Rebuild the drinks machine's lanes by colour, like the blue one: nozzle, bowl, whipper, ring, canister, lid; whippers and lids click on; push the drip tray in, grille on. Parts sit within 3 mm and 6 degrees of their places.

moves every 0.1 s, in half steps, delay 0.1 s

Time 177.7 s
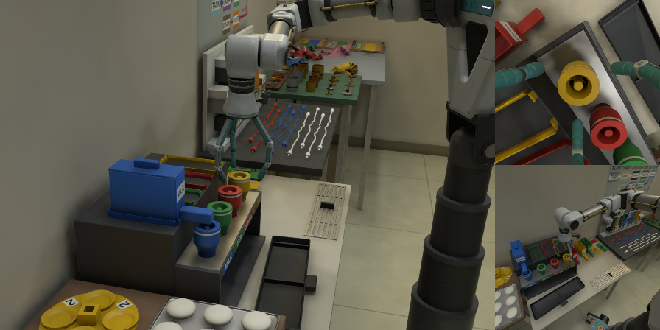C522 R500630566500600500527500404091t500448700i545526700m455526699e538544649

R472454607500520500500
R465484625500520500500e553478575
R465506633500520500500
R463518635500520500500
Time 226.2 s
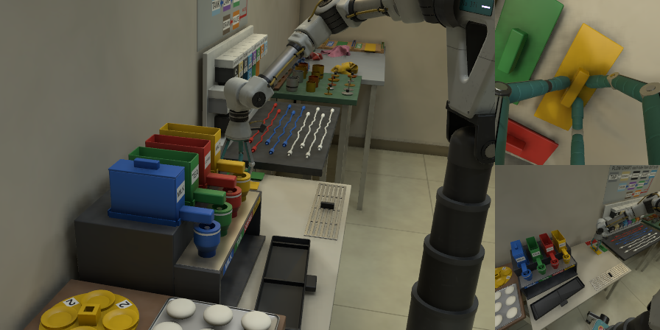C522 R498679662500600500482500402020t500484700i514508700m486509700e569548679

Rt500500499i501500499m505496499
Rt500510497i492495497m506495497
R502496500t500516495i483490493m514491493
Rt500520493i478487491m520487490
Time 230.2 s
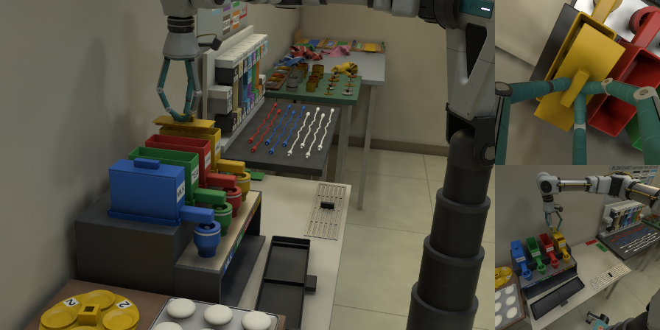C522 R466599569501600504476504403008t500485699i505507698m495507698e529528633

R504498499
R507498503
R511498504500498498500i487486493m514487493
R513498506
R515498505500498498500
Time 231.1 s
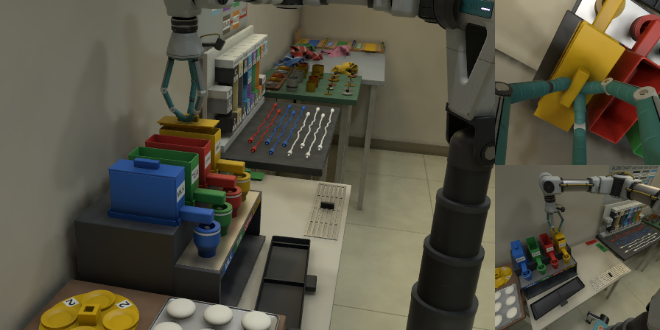C522 R469599571502600504478504403008t500485699i505507698m495507698e530528637

R504506499500500498500
R504508497
R504508497
R504508497
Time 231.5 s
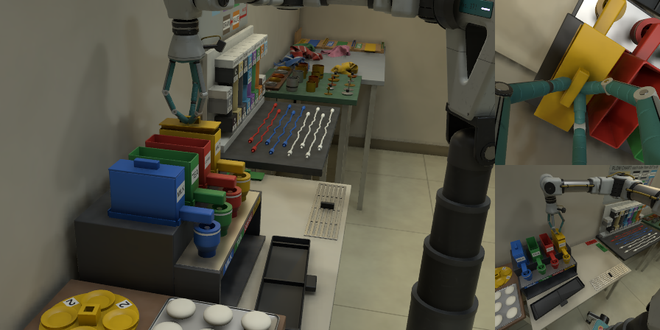C522 R469601572503600503478504403008t500485699i505507698m495507698e530529637

R504508499
R502508500
R502506500
hold
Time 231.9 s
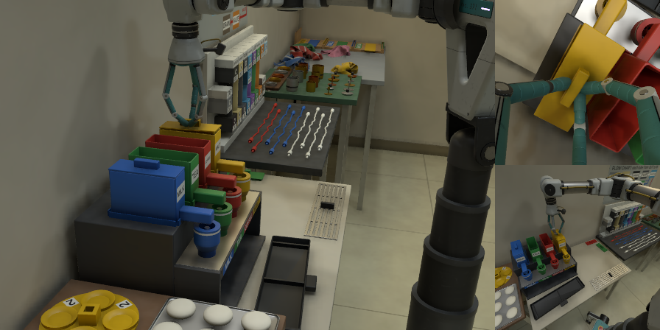C522 R469603572503600503478504403008t500485699i505507698m495507698e530530636

R504500497
hold
hold
R504508499
R502514500
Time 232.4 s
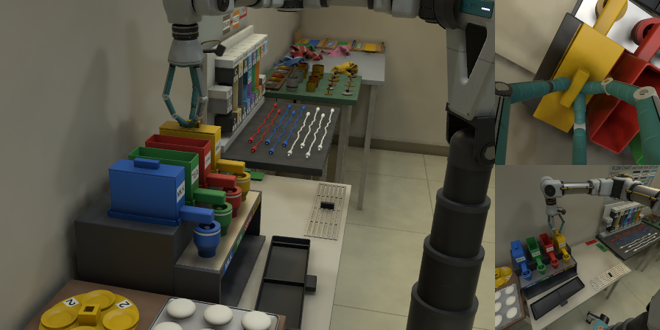C522 R469603572503600503478504403008t500485699i505507698m495507698e530530636

R502524500
R502532498i488485493m513487493
R502536498
R502538500i486488493m514488493
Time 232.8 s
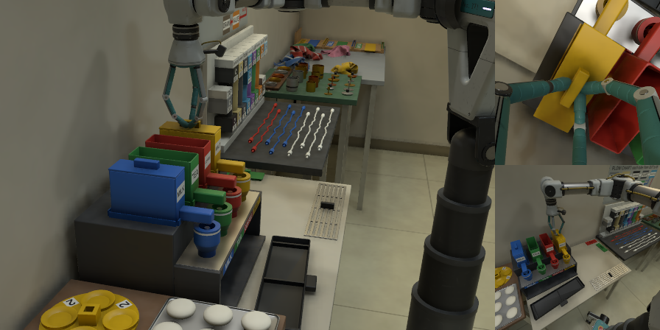C522 R469603572503600503478504403008t500485699i505507697m495507697e530531636

R502538500
R502534500
R502518500
R502500500
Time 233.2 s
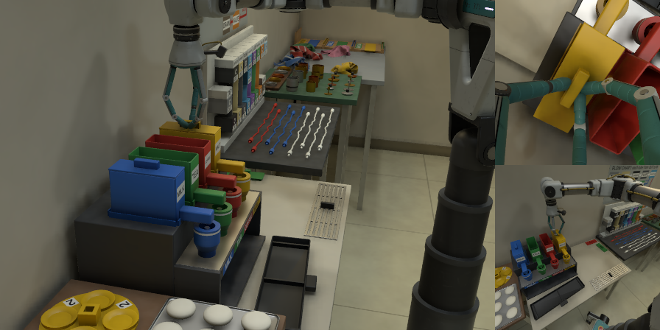C522 R469604572502600504477504403008t500485698i505507697m495507697e530531636

R502496500
hold
hold
hold
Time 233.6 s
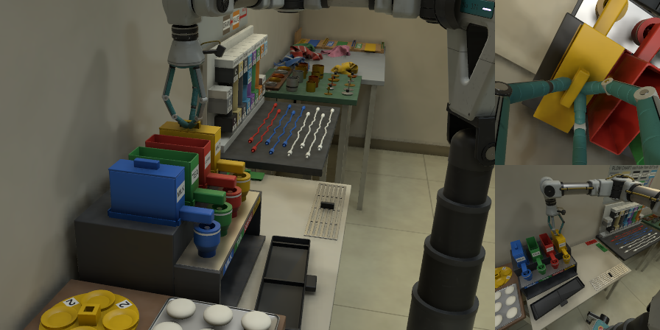C522 R469603572504600504478504403008t500485699i505507697m495507697e530531636

Rt500514496i489491495m510491495
Rt500505499i496497499m504497499
Rt500499500i501500500m499500500
Rt500499500i501500500m499500500
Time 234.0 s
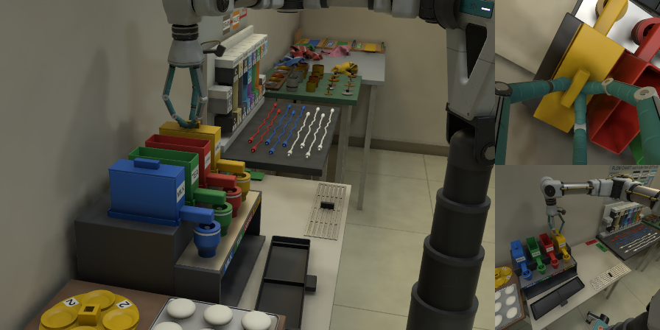C522 R469603572503600503478504403011t500484699i506508698m494508698e530531636

Rt500498500i502500500m499500500
Rt500498500i502501500m498501500
Rt500494500i507503500m492503500
Rt500489500i514505501m485505501
Rt500488500i512503501m483505501
Rt500495500i509502501m485505502
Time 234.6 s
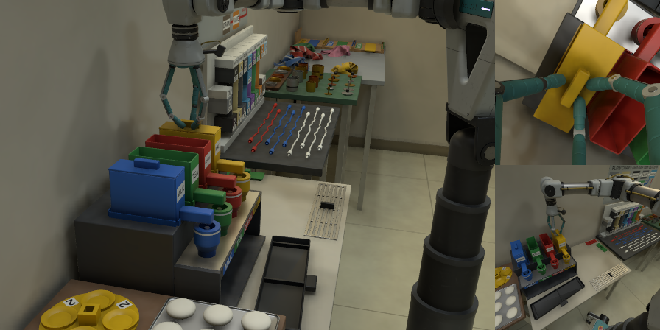C522 R469603572503600503478504403030t500474699i516512698m485511698e530531636

R502494498t500502500m488503502
R502474500500496502500t500504500
R503454506500490502500e504474509
R505444536501478504500m503500500
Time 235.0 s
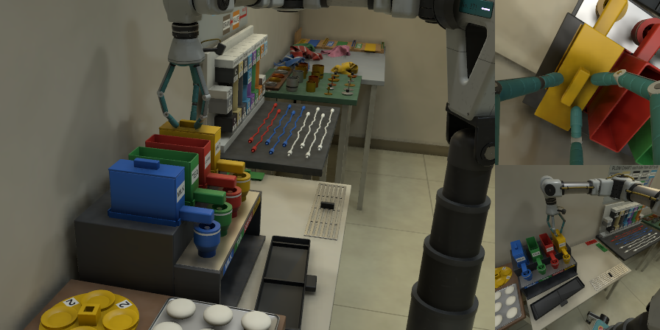C522 R469602572503600503479504402043t500474699i522513699m471514700e530530637

R505454570501468504500m507498500
R507494600501460504500
R506534615499456504500
R506564617501454504500
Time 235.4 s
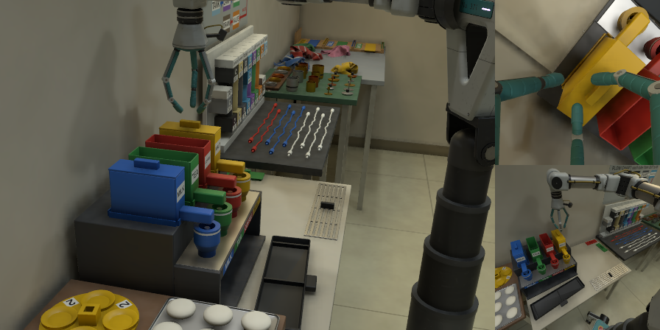C522 R470596583500600504497504400038t500475699i522513699m477513700e534527644

R506576615501454506500m501500500
R507582613503454506500e555528575
R507584613503454506500e556524571
R507584613503454506500
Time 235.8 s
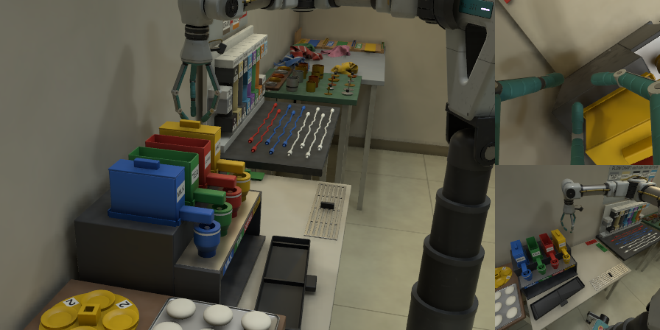C522 R470609603496600504523505403038t500475699i522513699m478513700e542532658

R507584613503454506500
R507584613503454506500
R506584615505456505500
R506582615505456507500
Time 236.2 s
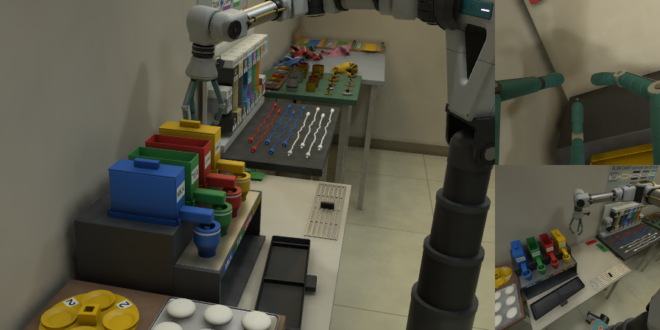C522 R470624622493600504547507412038t500475699i522513699m478513700e551536668

R506582615505454507500
R508584615505454507500e539514531
R508584615505454505500
R506582615507454507500
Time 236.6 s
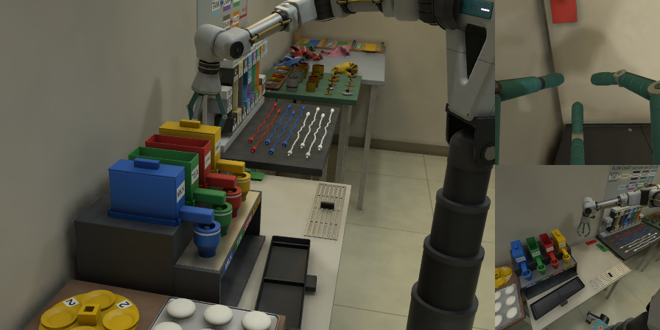C522 R471638641488599504568511428038t500475699i522513699m478513700e559539675

R506584615507456507500
R507584613507456507500
R507584613509456506500
R506586607509456506500
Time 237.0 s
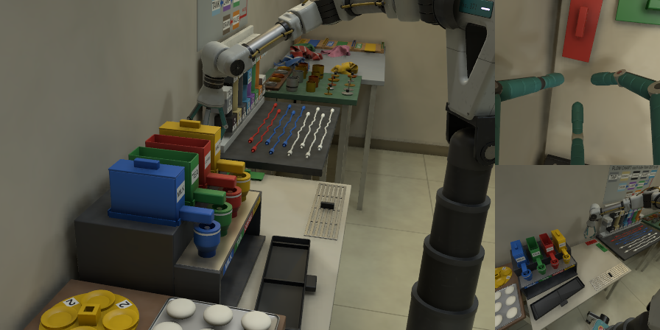C522 R471653660485599504584515448038t500475699i522513699m478513700e564542678

R507586599509458506500
R504576575507464505500
R504562552507472505500
R503538526505482503500
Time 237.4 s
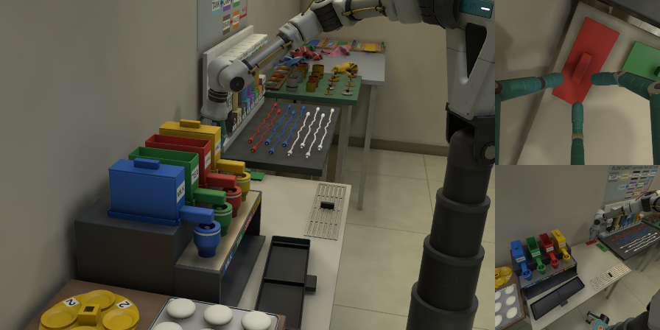C522 R472667676481598504593519469038t500475699i522513699m478513700e565547677

hold
hold
hold
hold
R504508497
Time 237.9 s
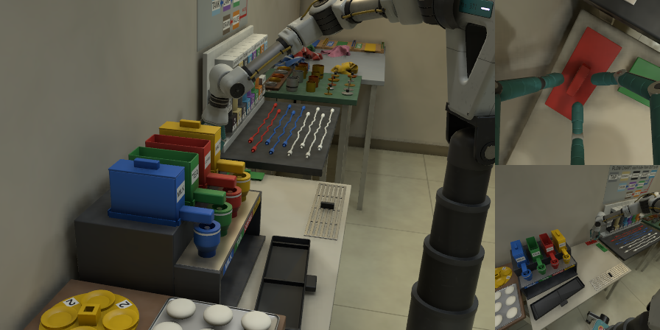C522 R472671678480598505595521475038t500475699i522513699m478513700e565549676

R504518497
R504528497e480516481
R504530497
R503526495
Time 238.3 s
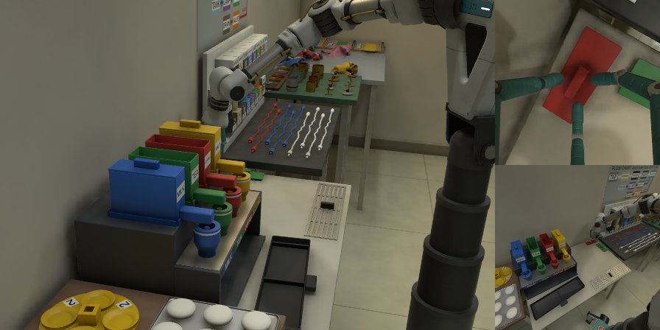C522 R472674679480598505595520475038t500475699i522513699m478513700e564550675

R504520497
hold
hold
R504498497
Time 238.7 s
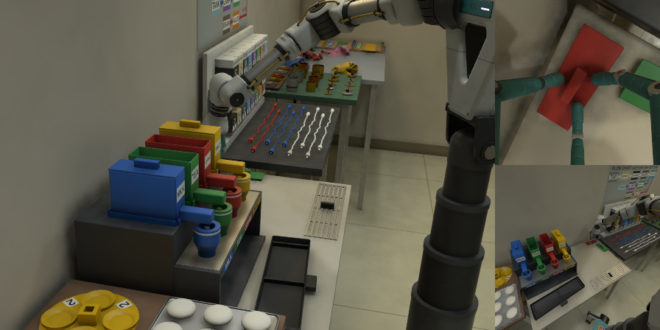C522 R472678678480598505595520475038t500475699i522513699m478513700e562552674

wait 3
Rt500502500i499499500m503498500
Rt500508500i494496500m507496500
Rt500511500i491494500m511494500
Rt500511500i491494500m510494500
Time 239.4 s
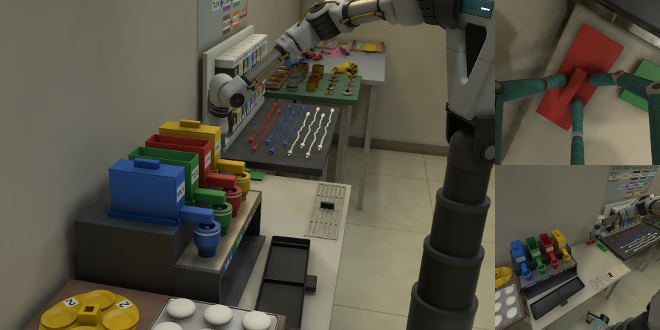C522 R472679678480598505595520475028t500480699i518511699m483510700e562552673

Rt500504500i492495500m505497500
Rt500498500i496498500m505497499
Ri495497500
Rt500509497i493496497m509494496
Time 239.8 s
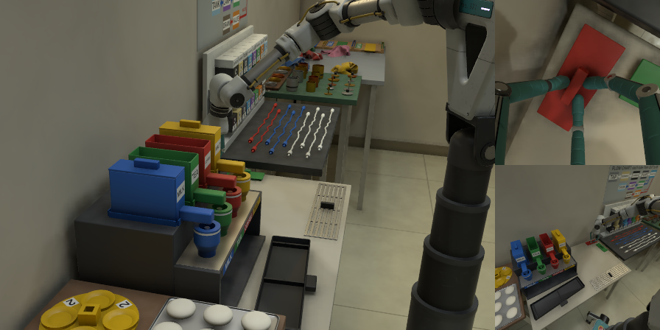C522 R472679678480598505595520475016t500481700i511507700m490507700e562552673

Rt500516496i487492494m514491494
Rt500521493i481489490m520488490
Ri484488492
Rm515487492
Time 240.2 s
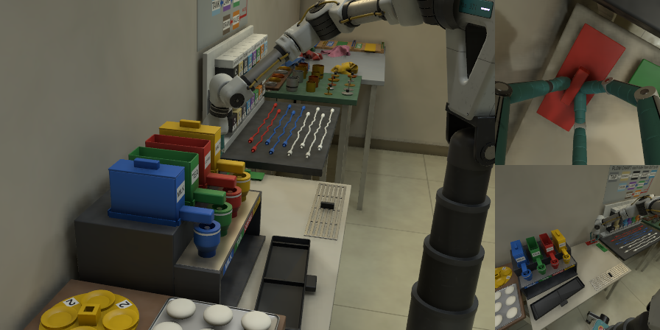C522 R472678678480598505595521475008t500485699i505507697m496507698e562552673

Ri486488493
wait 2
R502472498500504500500
R501446496500508500500
R500408488500518498500
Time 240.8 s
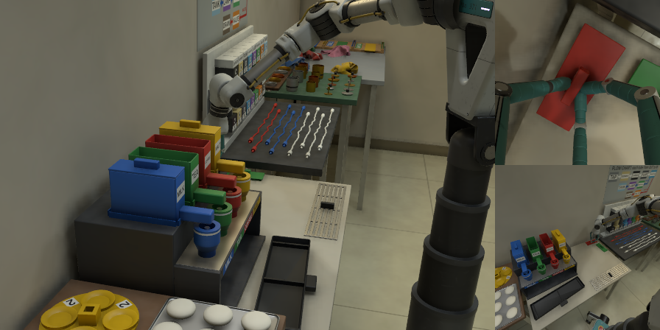C522 R472678678480598505594520474008t500485699i505507697m496507698e562552674

R504384477497524496500
R500372459497530496500
R499372441497532496500
R497380421499534496500
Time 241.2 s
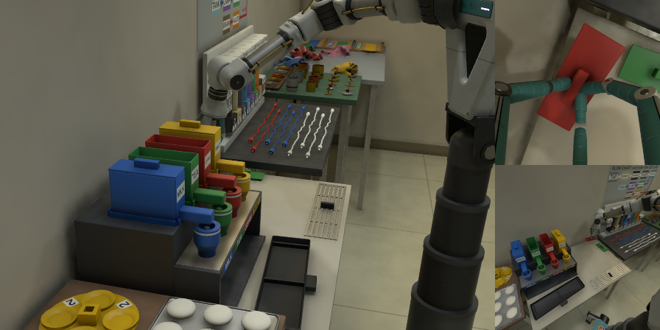C522 R472662675482598506591519463008t500485699i505507697m496507698e566545678

R494390407499534496500e482470493
R494400395499534496500
R492410385500534498500
R493416381500534498500
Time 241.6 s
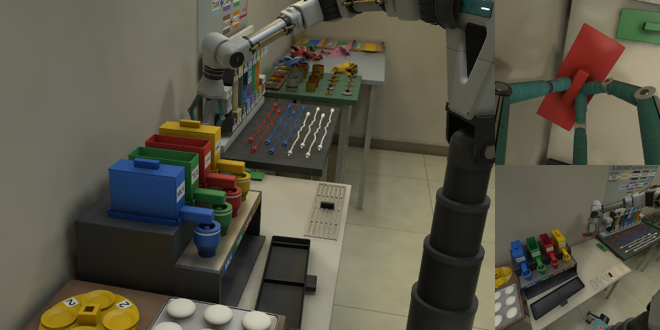C522 R470643662485598509582517446008t500485699i505507697m496507698e565539679

R495418379502534498500
R493418379502534498500
R493418377502534498500
R493418377500534498500e441482448
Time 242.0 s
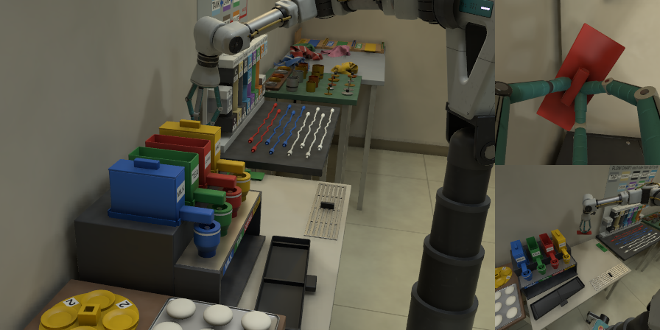C522 R469630642488599512570517431008t500485699i505507697m496507698e559537674

R495418377500534498500e440476444
R493418379502534498500
R493418379502534498500
R493418379502534500500
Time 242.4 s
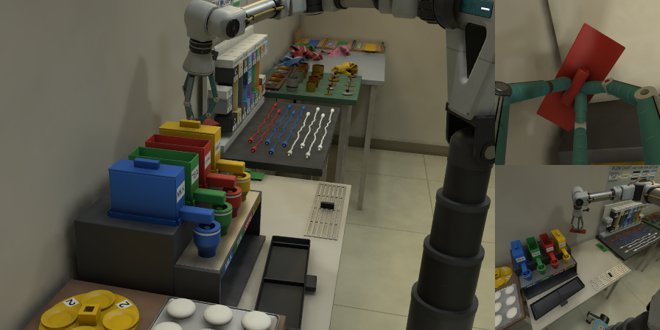C522 R468617622491599514555516418008t500485699i505507697m496507698e549534665

R493418379502534500500
R495420379502534500500
R493418377504534499500
R495420377504534499500e446466400
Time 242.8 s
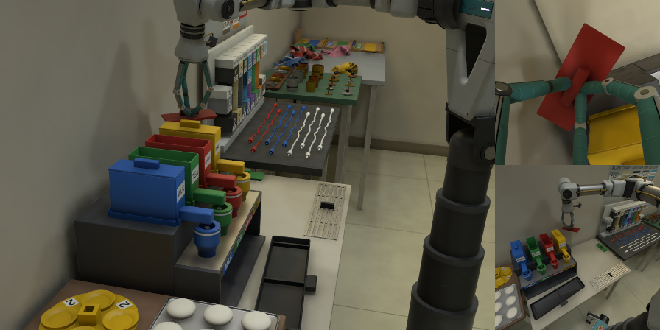C522 R466604603495599516538517409008t500485699i505507697m496507698e538530652

R493418379504534501500e452462397
R495418379504534501500
R495418379504534501500e464458389
R495424377504534501500e468440376
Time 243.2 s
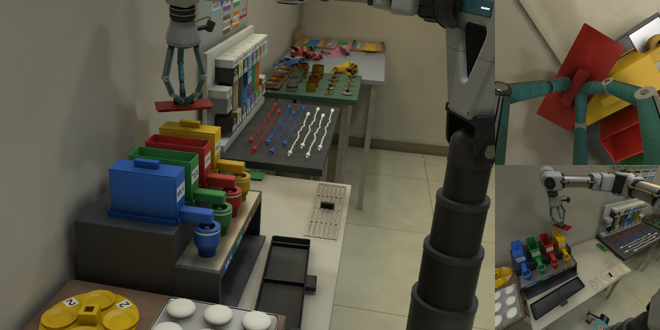C522 R464591583498598519520519404008t500485699i505507697m496507698e530524635

R494432375505534503500e475444372
R494462375505534503500e481462367
R496504383505532503500
R495556411505532503500
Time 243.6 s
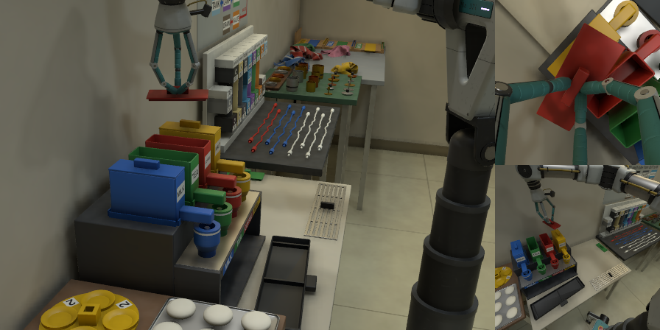C522 R463580563502598522500522402008t500485699i505507697m496507698e525516614

R498592445505530503500
R499598476505526503500
R502580491503520504500
R502550498
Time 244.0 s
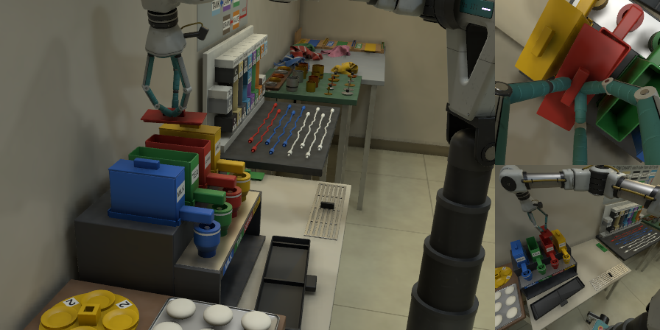C522 R462592551505597524483525405008t500485699i505507697m496507698e523522600

R504524497500506502500
hold
hold
hold
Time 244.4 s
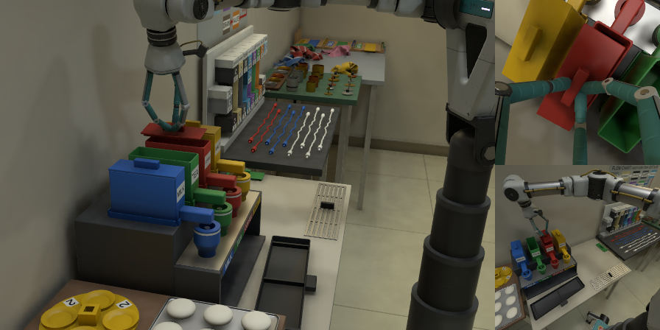C522 R462598551505597525478525406008t500485699i505507697m496507698e523525600

R506496499
R507498497496500499500
R511498496494500499500
R513498493490500500500
R515498493490502500500
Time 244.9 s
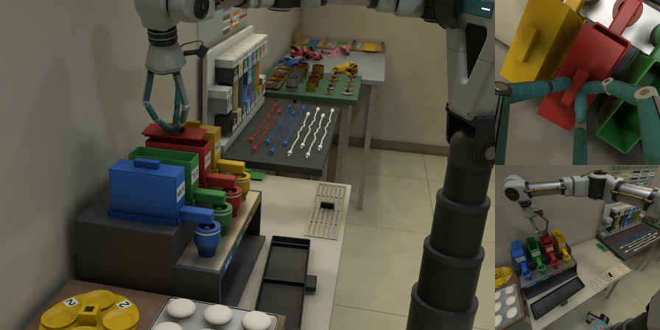C522 R462599551505597523478524405008t500485699i505507697m496507698e523525601

R515498493490502500500
R513502493492500500500
R509506496
R506508497
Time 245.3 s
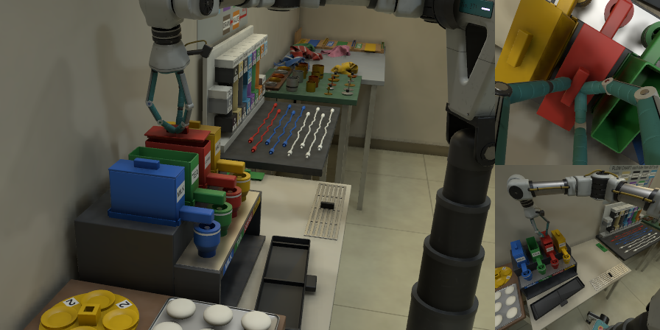C522 R464599549505598517477518404008t500485699i505507697m496507698e523526605

R504510497e499500496
R502508498
R502508500
R504508499
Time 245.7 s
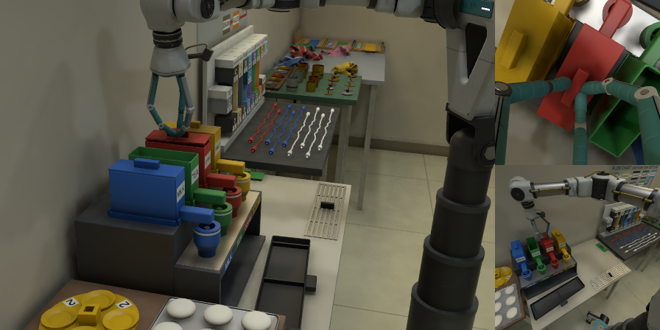C522 R465601549506598517477517404008t500485699i505507697m496507698e523526605

R504510499
hold
hold
hold
